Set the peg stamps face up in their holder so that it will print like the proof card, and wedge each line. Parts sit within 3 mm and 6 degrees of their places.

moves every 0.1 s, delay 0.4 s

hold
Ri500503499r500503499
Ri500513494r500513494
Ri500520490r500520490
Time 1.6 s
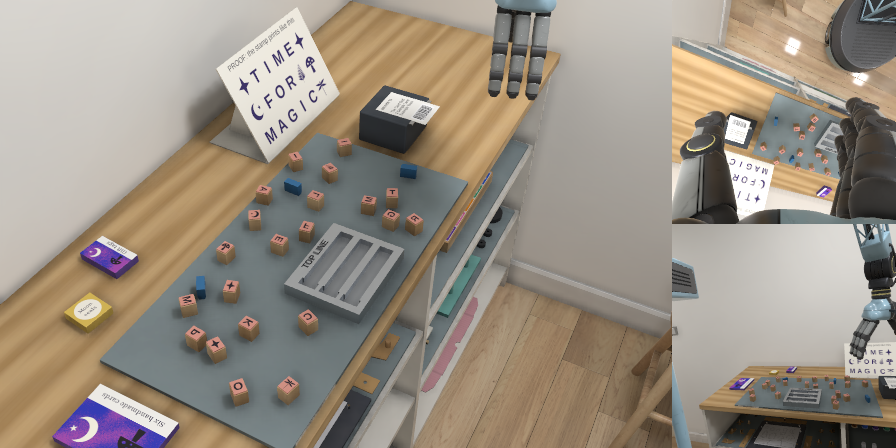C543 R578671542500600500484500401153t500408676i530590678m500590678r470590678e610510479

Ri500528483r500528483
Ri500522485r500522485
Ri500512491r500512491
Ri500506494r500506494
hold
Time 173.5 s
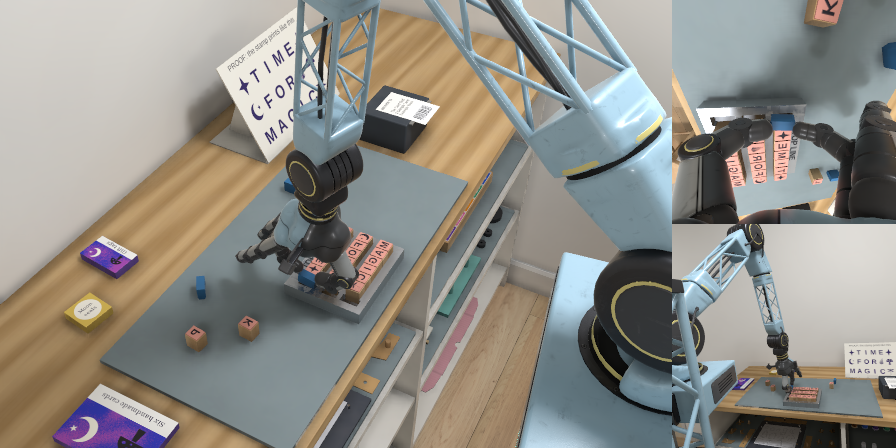C543 R490735475489598518414482547024t500474658i530610669m500521660r470606670e513555439

R498503502497500493500
R498504501
R500504501499500500500
R500503501498500501500
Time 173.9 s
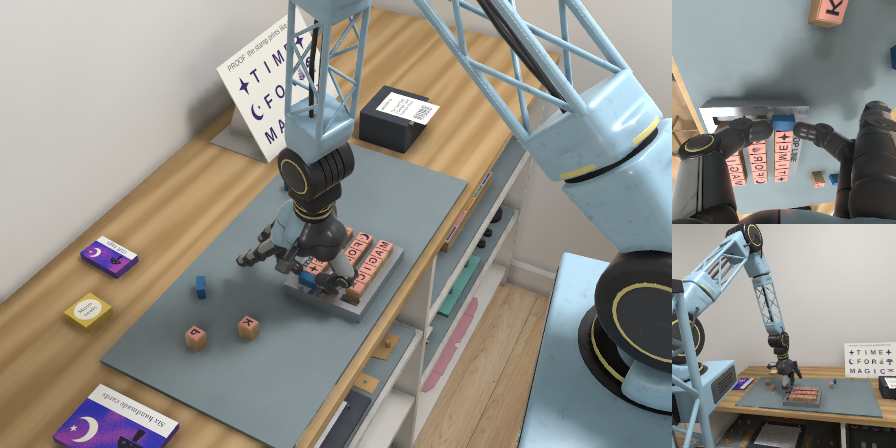C543 R490735475495599515413489547024t500474658i530610669m500521660r470606670e510556437

R500502501
hold
hold
Rt500501499i500502499m500498499
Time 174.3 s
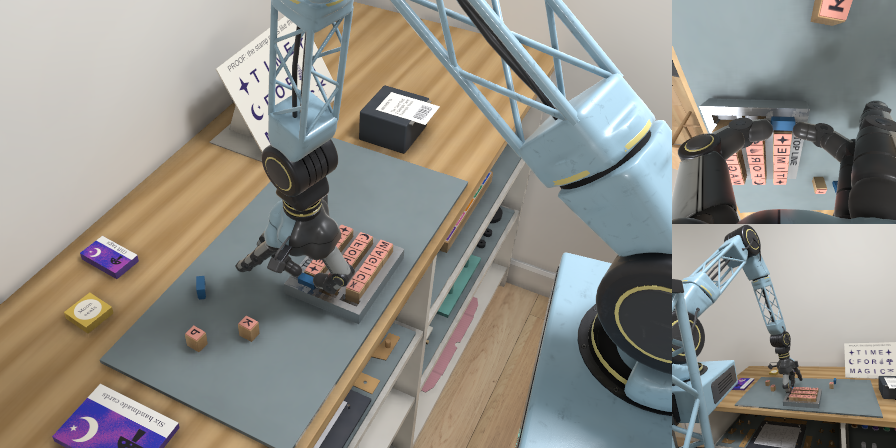C543 R489737475501599511412495548024t500474658i530610669m500521660r470606670e507558436

R500500500t500501500i500501500m500500501
R500498500t500499500m500501500
R500495500
R497491500500502500500t500498500m500502500
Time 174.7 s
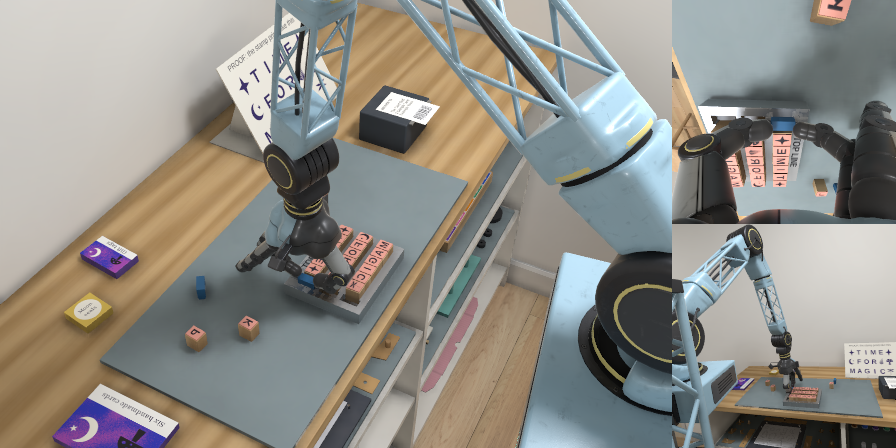C543 R489737475501599510412496548024t500474658i530610669m500521660r470606670e508558438

R492488500500505500500t500497500i500503498m500504500r500503498
R480490500499511501500t500494500i500508494m500507500r500511493
R468493500498519501500t500494500i500507495m500508499r500514490
R455497501498526501500i500506495r500513490
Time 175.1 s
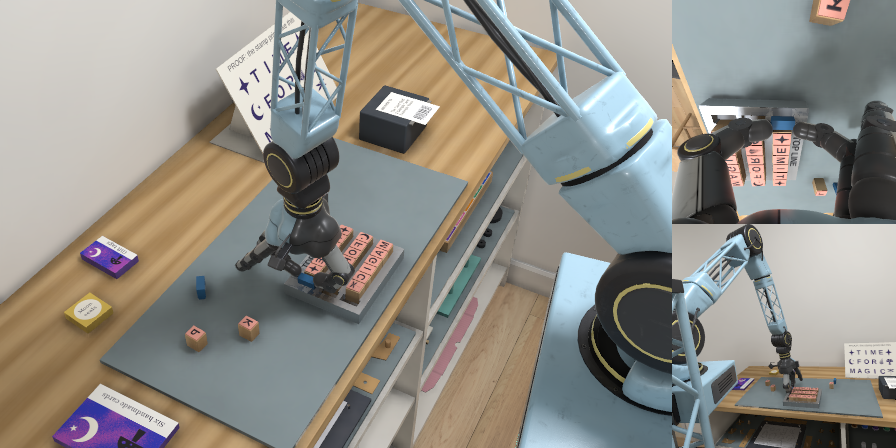C543 R489736475500599510412496548025t500473658i530610669m500522660r470606670e509558437

R445499501498531502500i500506495m500503500r500509493
R440502501498534502500i500507493
R441504502498534503500i500506494r500503498
R446507501499531503500i500504496
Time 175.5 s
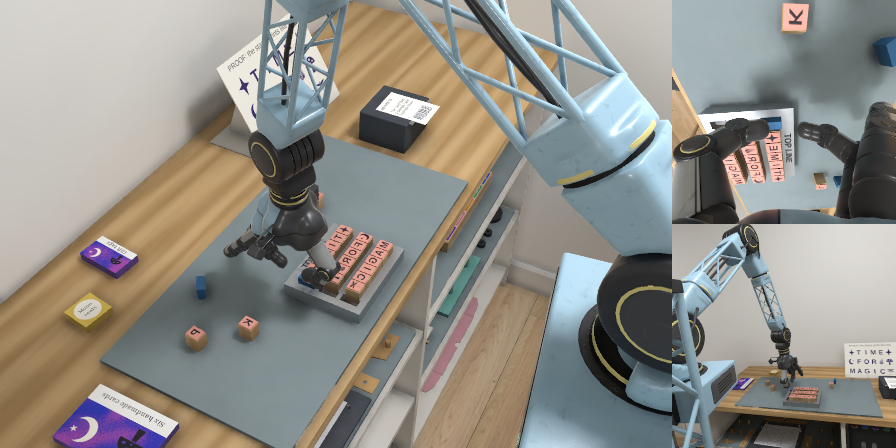C543 R482732475501600509421495561036t500469658i530616665m500528660r470615665e506557433

R454509501500527503500
R467508500500519502500r500501499
R479506500500512502500
R491502501r500502498
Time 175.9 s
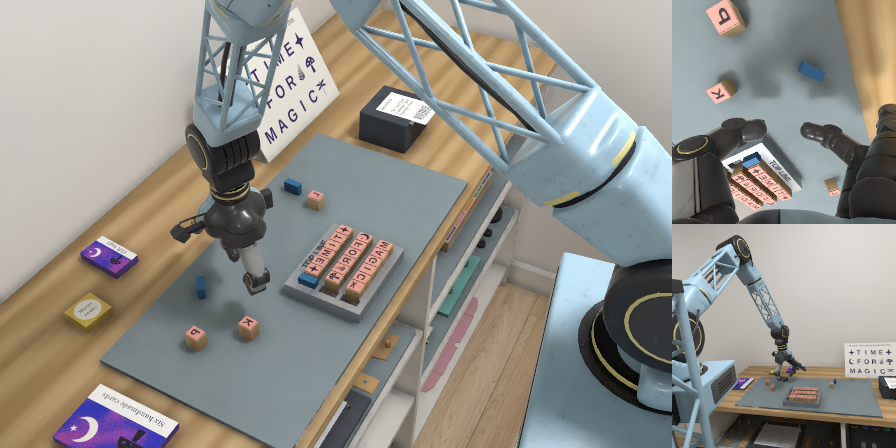C543 R459733476501600505456496590042t500466657i530622659m500531660r470624657e494565423

hold
hold
R500500500500500500500
hold
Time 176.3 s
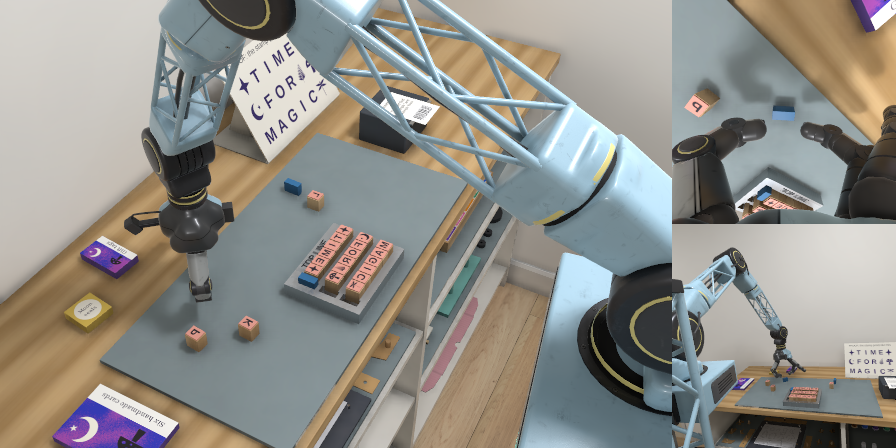C543 R445736476500600504484496599042t500466658i530624657m500531660r470623658e485573418

hold
R501506500
R501512500500501500500
R500514500
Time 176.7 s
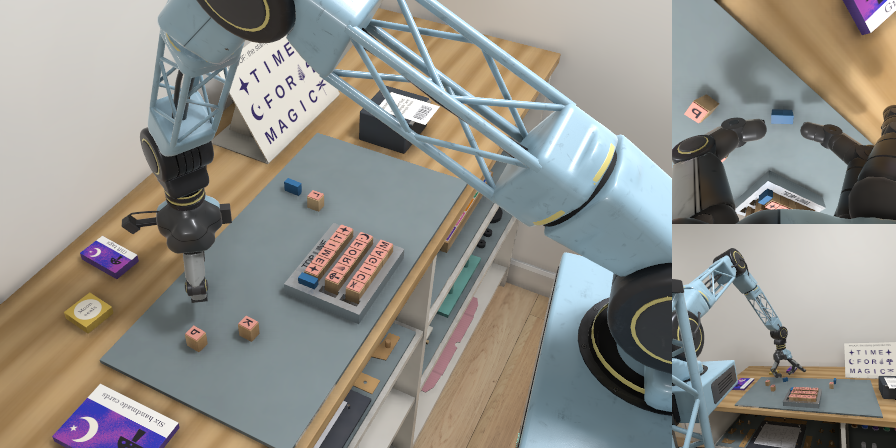C543 R444736476500600504486496599042t500466658i530624657m500531660r470623659e485574418

R500510500
R501505499
hold
hold
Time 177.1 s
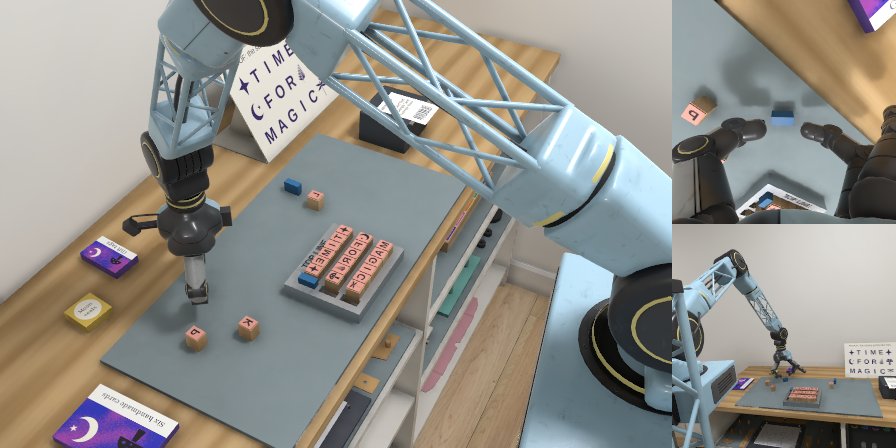C543 R444738476500600504486496599042t500466658i530624657m500531660r470623659e484575419

hold
Rt500504500m500496500r500502498
Rt500506500m500495500
Rm500495500
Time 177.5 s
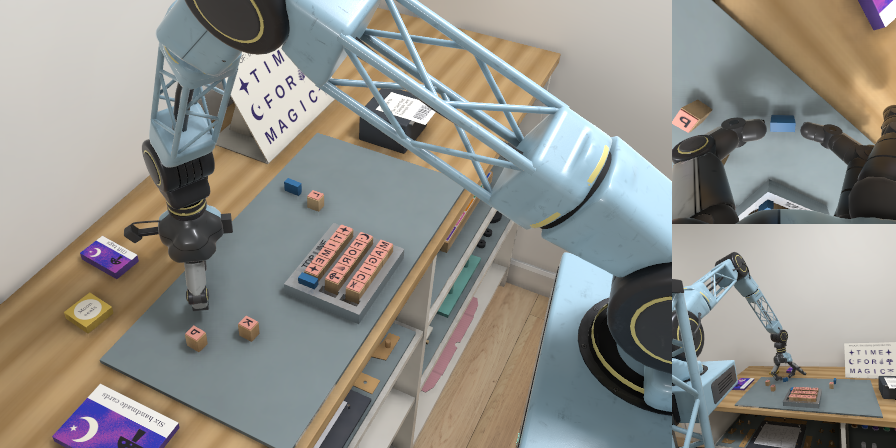C543 R444741476500600504487496599042t500466658i530624657m500531660r470623659e483577420

Rt500504500m500495500
Rt500503500m500495500
Rm500495500
Rt500503500m500495500
Rt500500499i500499501m500498499r500502498
Ri500496504m500497498r500498501
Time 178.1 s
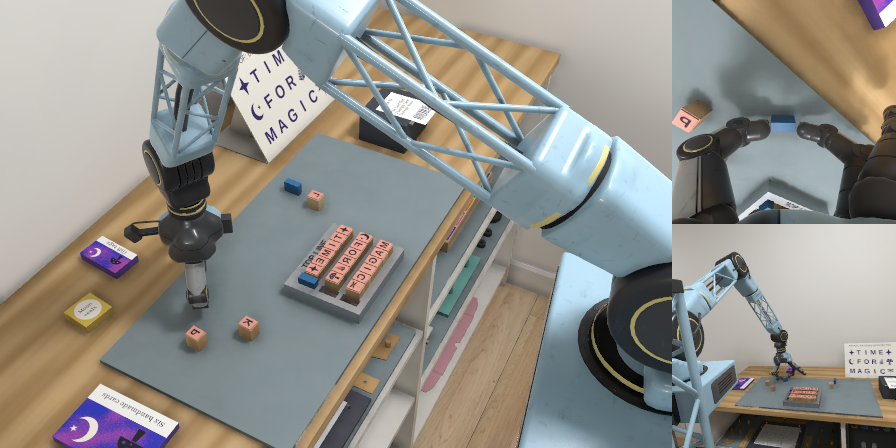C543 R444741476500600504487496599031t500471658i530624657m500526660r470622660e484577420

Rt500500499i500494505r500496503
Rt500503499i500492506m500495498r500496503
R500499500i500492506r500499501
R500498500i500492506m500496499r500501500
R500497500
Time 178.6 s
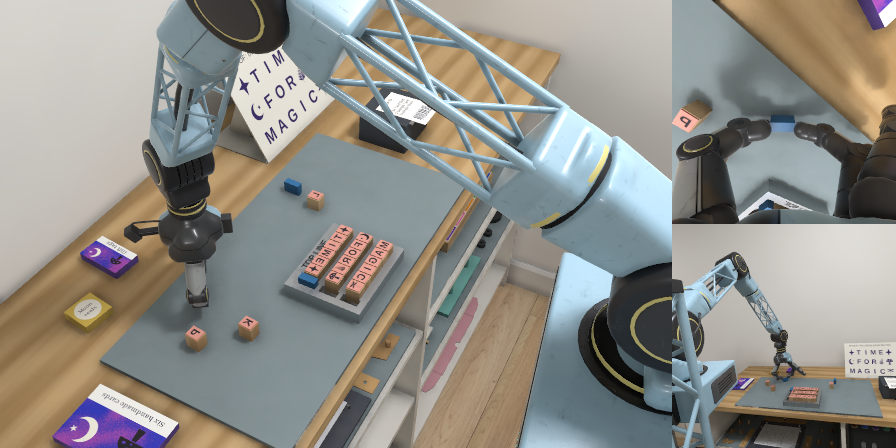C543 R444741476500600504487496599027t500472658i530623659m500522660r470618662e484577420

R500496500i500493505
R501495500t500503499i500494504r500497502
R506490499501497500500
R514483498501493499500i500497502m500496499r500495503
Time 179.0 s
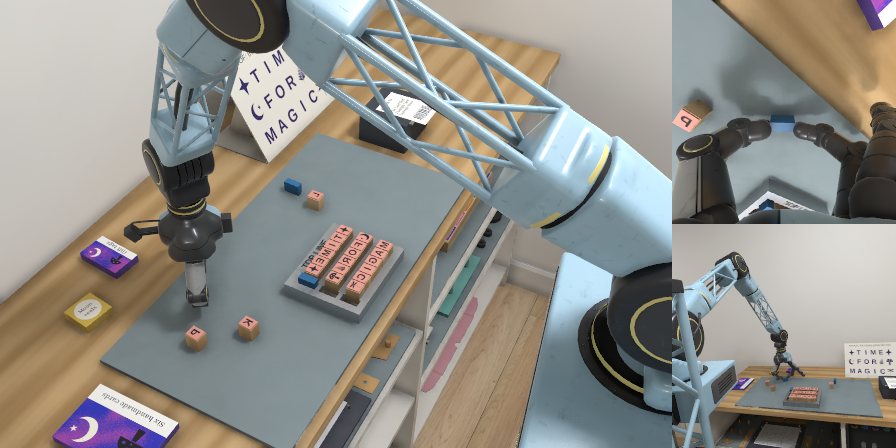C543 R444741476500600504487496599025t500473657i530613666m500521660r470614666e484577419

R527478496502486499500
R542476495503480499500
R554480494504474499500r500496502
R560485493505471499500
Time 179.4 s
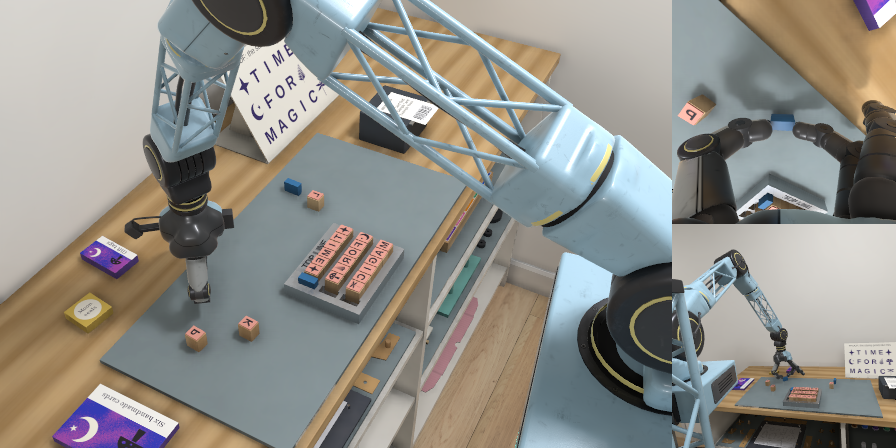C543 R445738475500600505484495599025t500473658i530607670m500521660r470612667e485575419

R562492492505470499500
R563497492505469500500
R561500493504471500500
R555503494504474500500
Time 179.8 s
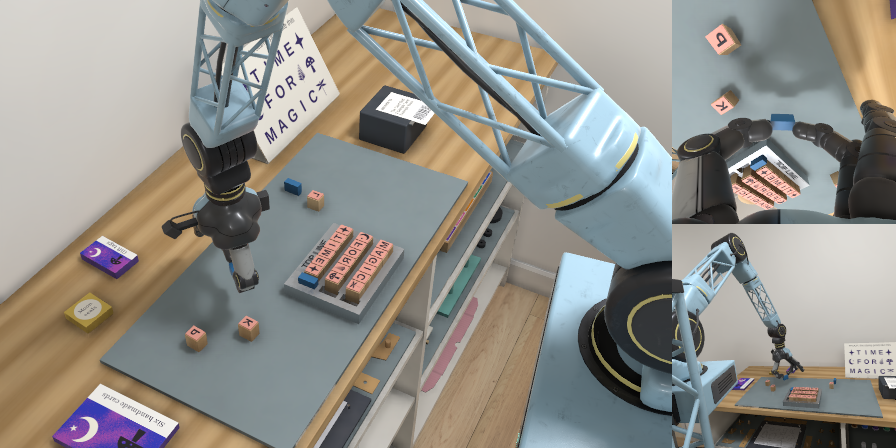C543 R463729474499600510455491589024t500473658i530606671m500521660r470607670e495561420

R543506495503480501500
R528510496502487501500
R516510498500493500500
R506509499
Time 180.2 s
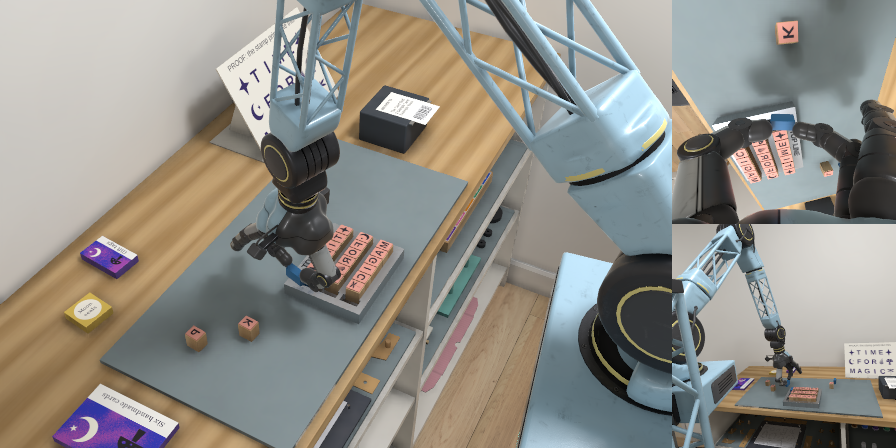C543 R488728471493599515423485562024t500473658i530606671m500521660r470605671e511550429

R501505500
R500502500
R500500500500500500500
hold
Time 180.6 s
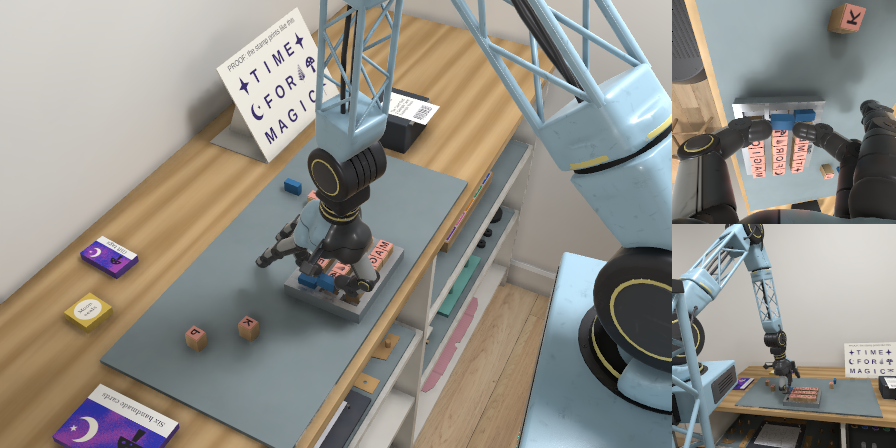C543 R498732469490598516413483547024t500473658i530606671m500521660r470605671e518550438

hold
R501503501502500500500
R501505502503500499500
R500506501
R500504501
R502502499500500499500
